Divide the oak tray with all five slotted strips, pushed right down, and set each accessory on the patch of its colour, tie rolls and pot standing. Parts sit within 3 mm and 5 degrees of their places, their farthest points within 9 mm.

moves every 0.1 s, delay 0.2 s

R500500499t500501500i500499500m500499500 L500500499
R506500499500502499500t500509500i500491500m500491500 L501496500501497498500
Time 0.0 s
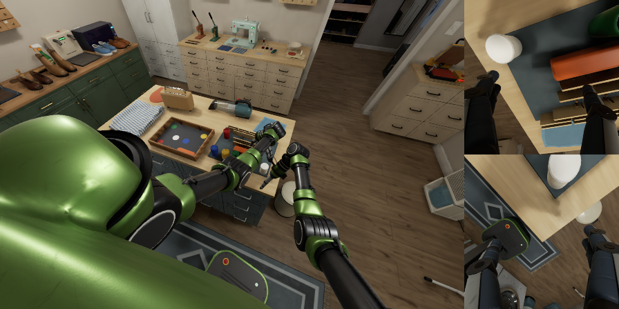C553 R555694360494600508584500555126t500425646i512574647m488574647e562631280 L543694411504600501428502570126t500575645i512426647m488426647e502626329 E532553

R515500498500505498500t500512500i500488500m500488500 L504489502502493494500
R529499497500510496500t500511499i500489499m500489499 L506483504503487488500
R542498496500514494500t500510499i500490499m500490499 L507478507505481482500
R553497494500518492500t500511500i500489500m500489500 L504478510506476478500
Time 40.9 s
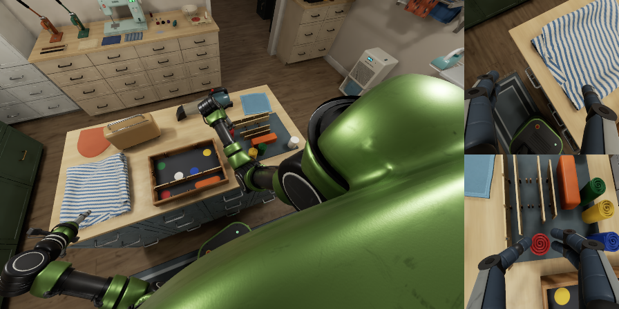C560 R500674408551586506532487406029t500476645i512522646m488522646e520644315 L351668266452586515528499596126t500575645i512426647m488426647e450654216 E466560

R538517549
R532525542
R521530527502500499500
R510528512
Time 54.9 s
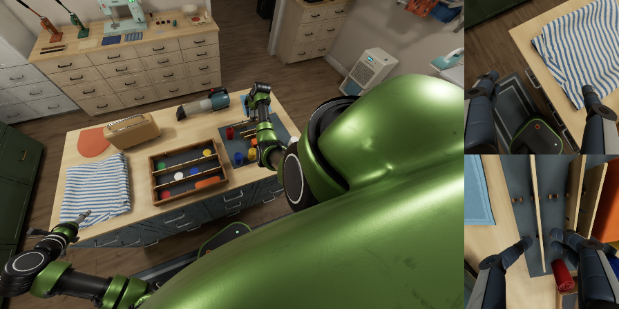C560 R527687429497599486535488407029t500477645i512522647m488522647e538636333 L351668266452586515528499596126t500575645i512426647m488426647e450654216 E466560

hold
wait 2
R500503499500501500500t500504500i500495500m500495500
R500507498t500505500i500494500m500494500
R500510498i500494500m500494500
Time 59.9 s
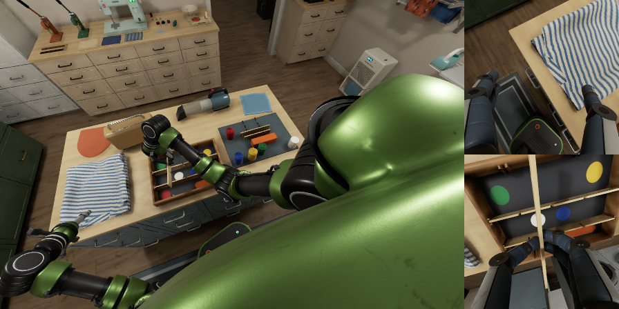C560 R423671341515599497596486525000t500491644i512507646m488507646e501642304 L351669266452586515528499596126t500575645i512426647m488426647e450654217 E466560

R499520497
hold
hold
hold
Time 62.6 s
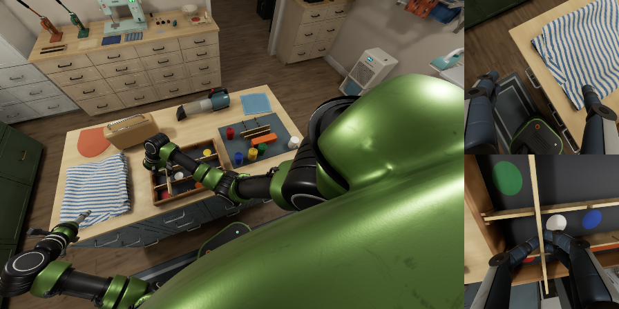C560 R418690337513599498593488534000t500491644i512507646m488507645e502643301 L351669266452586515528499596126t500575645i512426647m488426647e450654216 E466560

R501519499
R501515499
R501511499
hold
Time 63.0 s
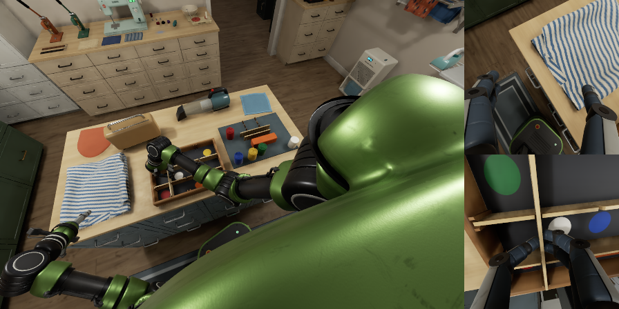C560 R418696337513599498593488534000t500491644i512506646m488507645e502643301 L351669266452586515528499596126t500575645i512426647m488426647e450654217 E466560

hold
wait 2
R501503499t500511495i500488494m500489495
R501501499t500499500i500499500m500499500
R501500499t500498500i500501500m500501500
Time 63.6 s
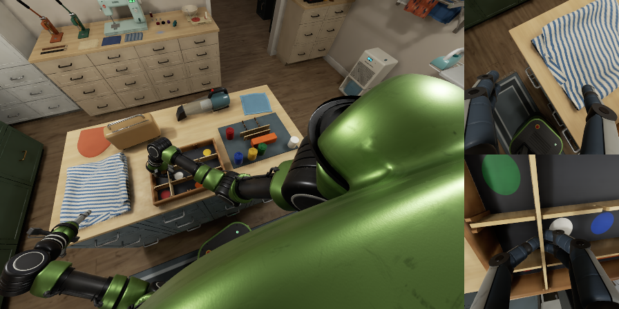C560 R417697337513599498593488534000t500491644i512507646m488507646e502643301 L351669266452586515528499596126t500575645i512426647m488426647e450654217 E466560

Rt500498500i500502500m500502500
R501499499t500497500i500503500m500503500
R501497499t500492500i500510500m500510500
Rt500487501i500513500m500512500
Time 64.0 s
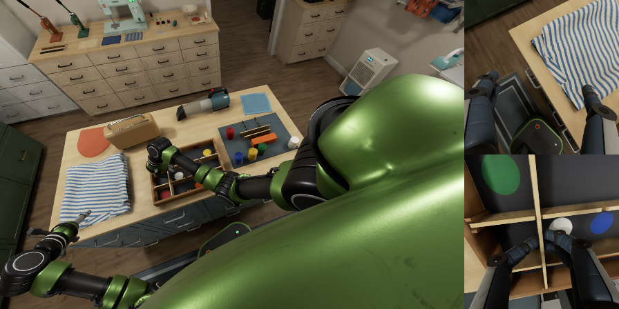C560 R418697336513599498593488534004t500488644i512509646m488509646e502643301 L351669266452586515528499596126t500575645i512426647m488426647e450654217 E466560

Rt500491501m500510500
hold
hold
hold
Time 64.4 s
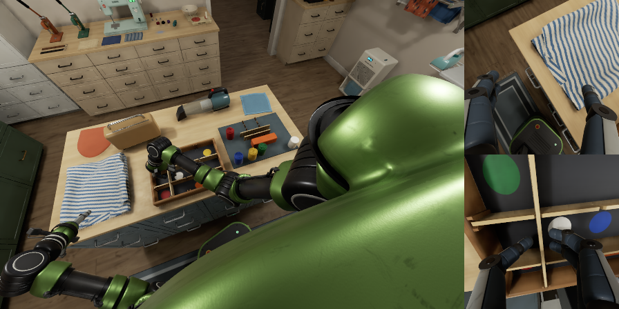C560 R418696336513599498593488534027t500477645i512521646m488520646e502643301 L351669266452586515528499596126t500575645i512426647m488426647e450654217 E466560

R500500499 L500500499
R500496499e497494502 L500496499e496495501
R500488499m500501500e497486502 L500489499e497488501
R500479500e498478502 L501480499e496480501
R501472499e498474502 L501473499e495476502
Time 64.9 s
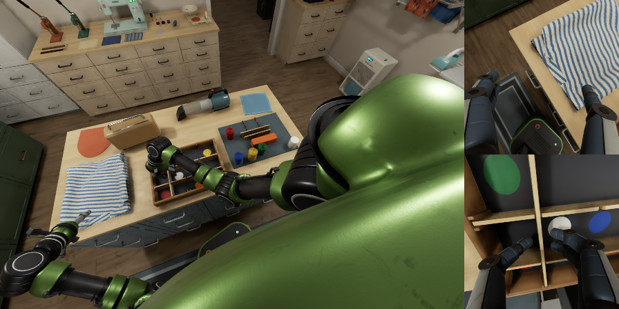C560 R418696336513599498593488534028t500477645i512522646m488522646e502643301 L351668266452586515528499596126t500575645i512426647m488426647e450654217 E466560

R501470499e498473502 L501470499e495475502
R501473499e498473502 L501472499e495475502
R500476499e498473502 L501475499e496475501
R500476500e498473502 L500476499e496475501
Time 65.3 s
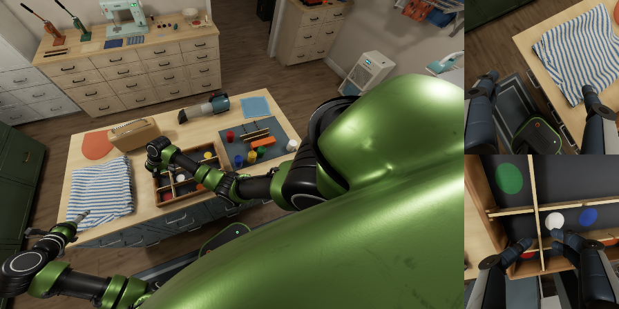C560 R418694336513599498593488534029t500477645i512522646m488523646e502644301 L351667266452586515528499596126t500575645i512426647m488426647e449655217 E466560

R500476500e498473502 L500477499e497475501
R501480499e498474502 L500481499e499475500
R501489499e498480502 L501489499e499482500
hold
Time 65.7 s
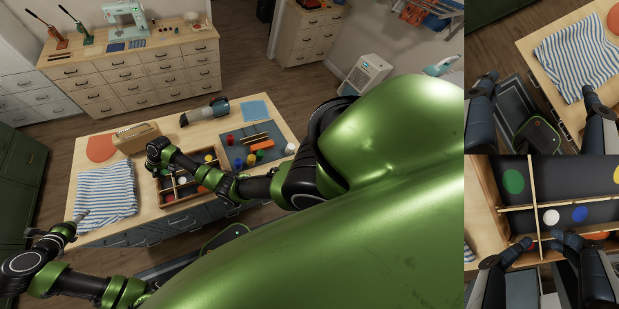C560 R418695336513599498593488534029t500477645i512522646m488523646e502644301 L351667266452586515528499596126t500575645i512426647m488426647e449655217 E466560

R501500499
hold
hold
hold
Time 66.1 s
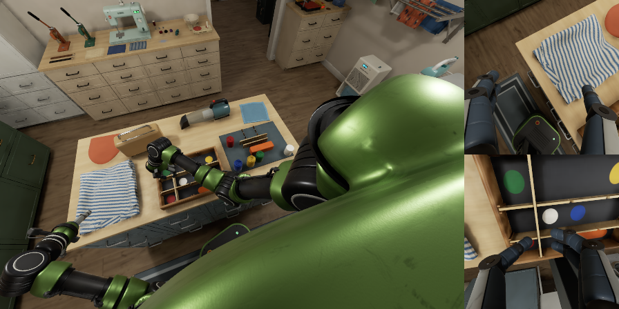C560 R418696336513599498593488534029t500477645i512522646m488523646e502643301 L351669266452586515528499596126t500575645i512426647m488426647e450654217 E466560

R510500505499504500500
R522500513499508500500
R537500524498515499500
R548500532498519499500
R556500537497523499500
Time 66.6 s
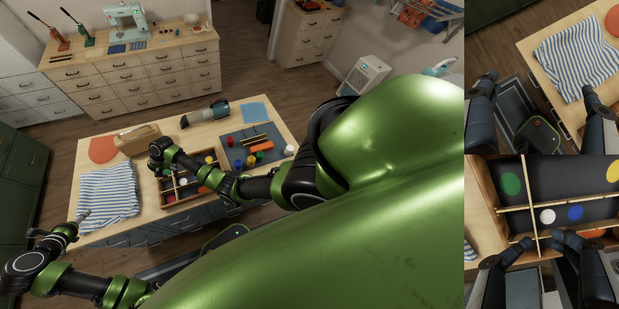C560 R421696338513599497595488530029t500477645i512522646m488523646e505644301 L351669266452586515528499596126t500575645i512426647m488426647e450654217 E466560

R560501539497524500500
R561501539497525500500
R561501539497525500500
R560500539497524499500
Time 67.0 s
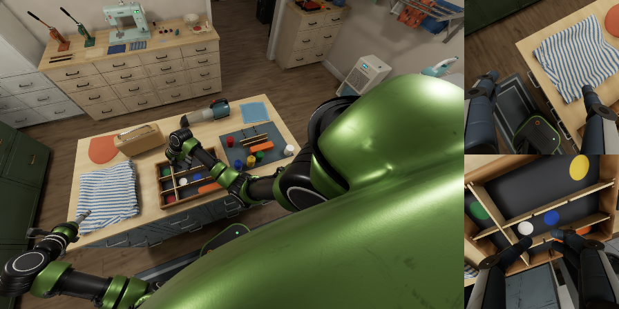C560 R439696351512599489599489505029t500477645i512522646m488523646e515648301 L351669266452586515528499596126t500575645i512426647m488426647e450654216 E466560

R560500540497524500500
R560500540497524500500
R561501539497525500500
R561501539498525500500
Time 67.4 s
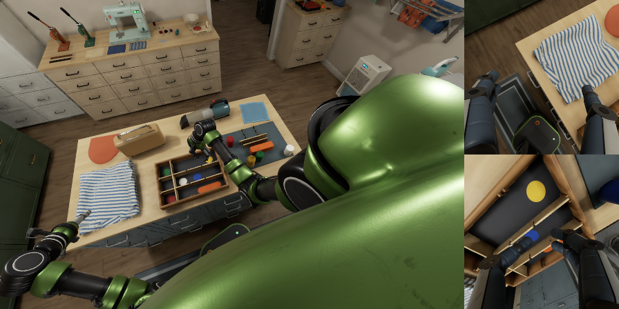C560 R461696366507598482596488475029t500477645i512522646m488523646e524650301 L351669266452586515528499596126t500575645i512426647m488426647e450654217 E466560

R561501539498525501500
R561501539498524501500
R561500539498524501500
R560501539498524501500
